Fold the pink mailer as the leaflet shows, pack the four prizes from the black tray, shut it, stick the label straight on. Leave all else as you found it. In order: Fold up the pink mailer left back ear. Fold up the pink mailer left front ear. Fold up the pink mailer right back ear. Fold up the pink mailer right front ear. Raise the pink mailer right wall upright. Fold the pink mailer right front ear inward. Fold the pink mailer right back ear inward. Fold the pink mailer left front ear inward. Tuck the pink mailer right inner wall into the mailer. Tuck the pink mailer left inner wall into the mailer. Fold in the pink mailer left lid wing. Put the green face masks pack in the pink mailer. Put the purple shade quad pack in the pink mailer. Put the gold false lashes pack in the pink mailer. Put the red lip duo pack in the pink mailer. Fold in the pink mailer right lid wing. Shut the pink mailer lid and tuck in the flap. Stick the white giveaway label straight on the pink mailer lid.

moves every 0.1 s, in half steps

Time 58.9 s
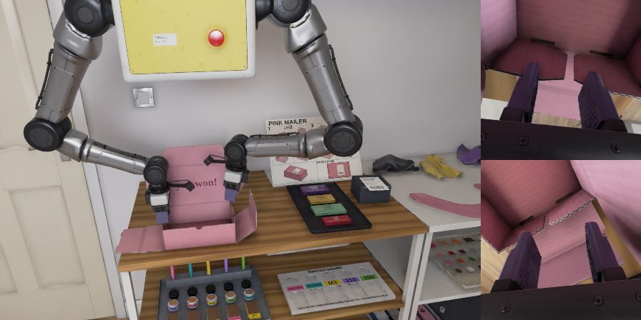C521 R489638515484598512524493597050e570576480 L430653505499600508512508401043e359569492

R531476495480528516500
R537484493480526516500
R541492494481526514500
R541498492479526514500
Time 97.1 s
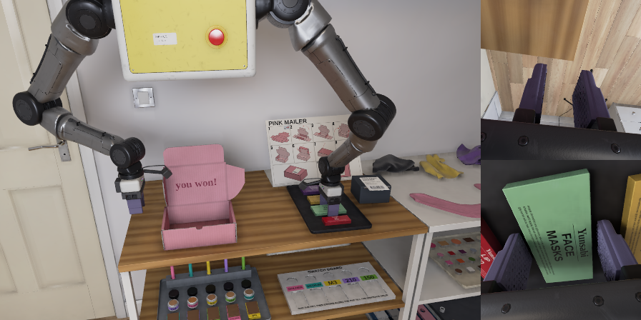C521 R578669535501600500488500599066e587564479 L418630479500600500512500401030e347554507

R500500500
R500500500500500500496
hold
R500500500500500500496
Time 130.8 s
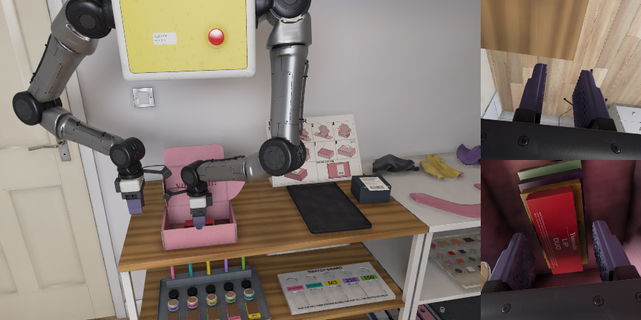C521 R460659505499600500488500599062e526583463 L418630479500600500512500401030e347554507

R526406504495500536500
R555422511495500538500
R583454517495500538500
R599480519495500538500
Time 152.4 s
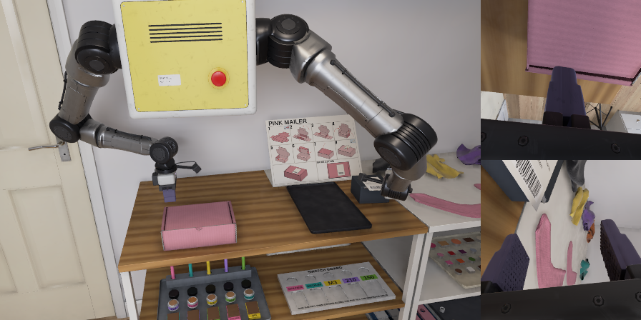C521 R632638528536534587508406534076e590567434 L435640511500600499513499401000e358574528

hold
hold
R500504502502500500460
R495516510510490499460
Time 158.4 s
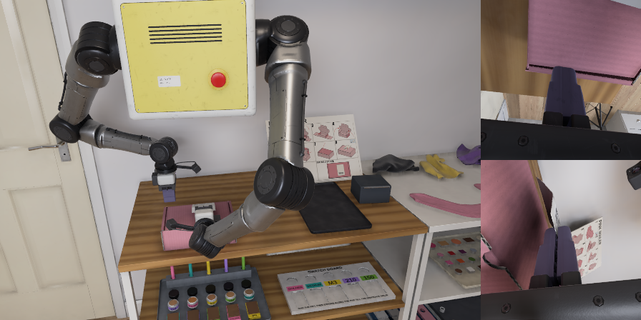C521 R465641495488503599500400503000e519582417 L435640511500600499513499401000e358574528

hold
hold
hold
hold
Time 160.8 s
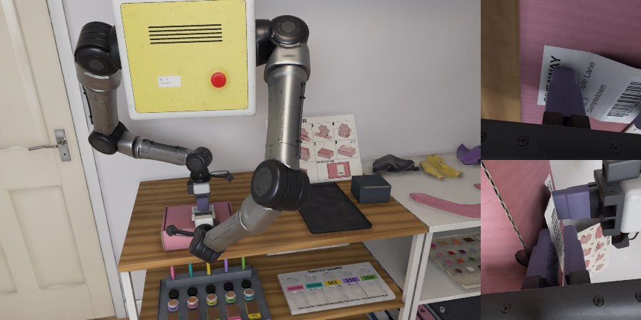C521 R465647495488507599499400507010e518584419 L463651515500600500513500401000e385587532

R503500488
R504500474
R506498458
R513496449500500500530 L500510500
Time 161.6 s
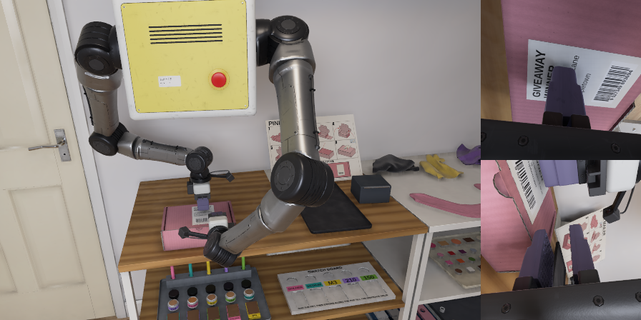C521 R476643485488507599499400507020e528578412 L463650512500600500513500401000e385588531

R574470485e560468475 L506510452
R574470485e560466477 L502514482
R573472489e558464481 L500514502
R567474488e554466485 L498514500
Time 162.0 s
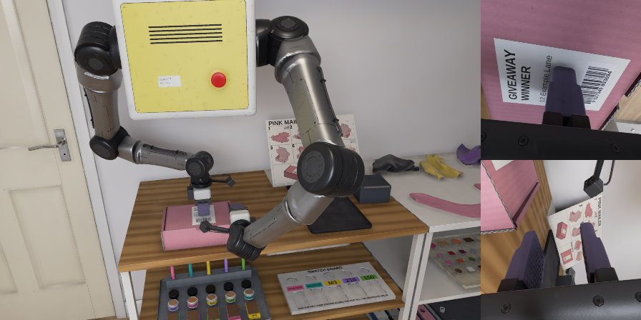C521 R493636482487507599499400507040e541570407 L464652506500600500513500401000e387590528

R543482492
L498510500
R500500500 L498498496
L501486488
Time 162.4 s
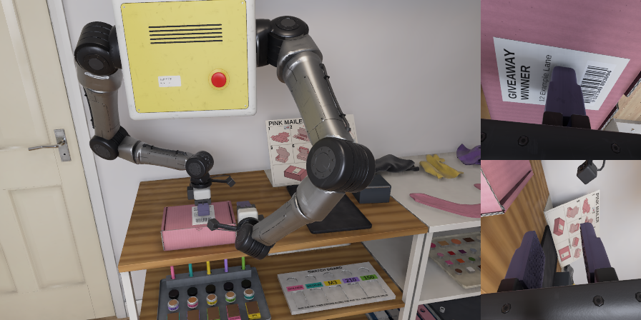C521 R497634481488507599499400507040e545568405 L464651505500600500513500401000e387590528

L506486460
L509498441
L506510452
L502516482
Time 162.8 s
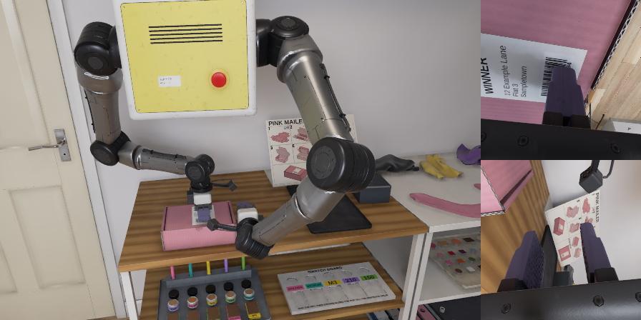C521 R497634480488507599499400507040e545568405 L465651496500600500513500401000e389593523

L500514502
L500512502
hold
L500512500
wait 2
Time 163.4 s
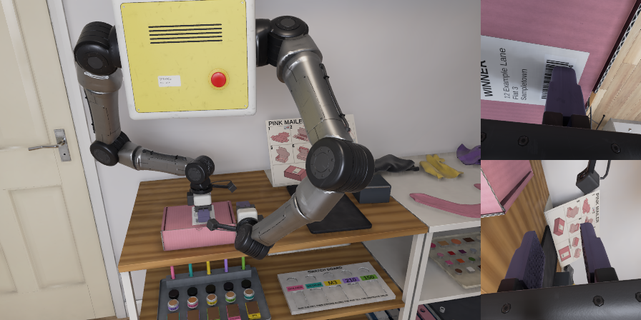C521 R497634481488507599499400507040e545568405 L465652496500600500513500401000e389594523

R518486498500500500540 L500470500500500500540e501494514
R534474497500500500540 L496430498500500500540e498488522
R542468498500500500540 L477412492500500500540
R540468498500500500540 L447426483500500500540
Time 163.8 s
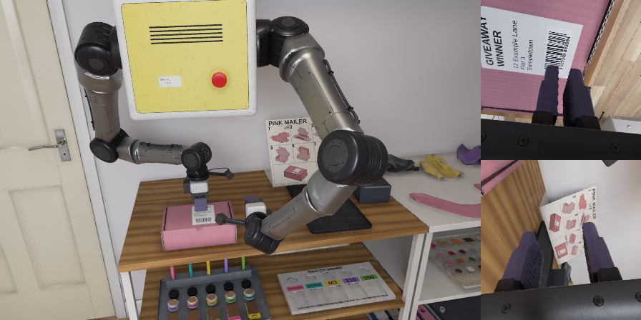C521 R504629480488507599499400507048e550563404 L462639495500600501513501401014e387592526

R537468495500500500540 L422448475500500502540
R536470497500500500540 L412464472500500502540
R524482500500500500532 L406472469500500500540
L412474472500500500540e415462482
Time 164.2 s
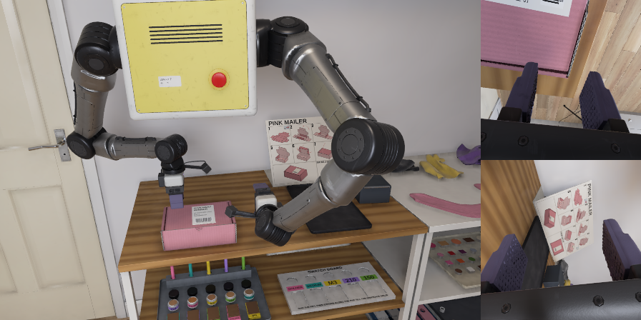C521 R510624480487508599499400508084e556557402 L443631489500600501513501401050e371587523

R498500500 L441484483500500500540
L480494494500500500539
hold
hold
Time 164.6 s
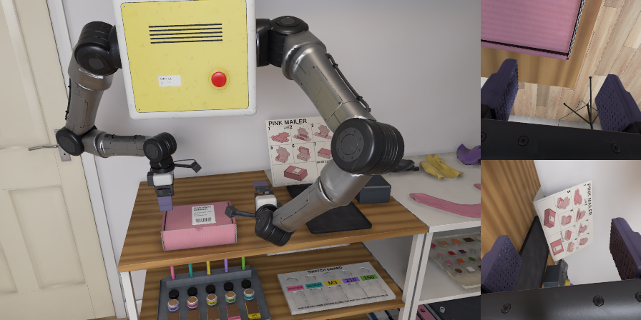C521 R510624480487508599499400508094e556557402 L439629488500600501513501401082e364583521

hold
hold
hold
hold
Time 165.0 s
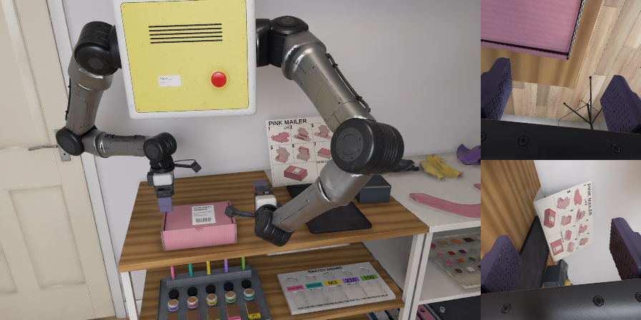C521 R510624480487508599499400508094e556557402 L439629488500600501513501401094e364583521

hold
hold
hold
hold
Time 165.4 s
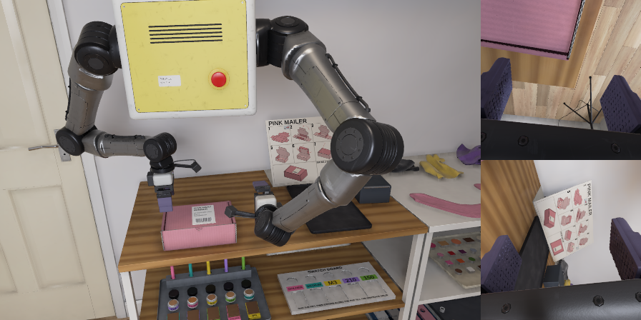C521 R510624480487508599499400508094e556557402 L439629488500600501513501401094e364583521

done
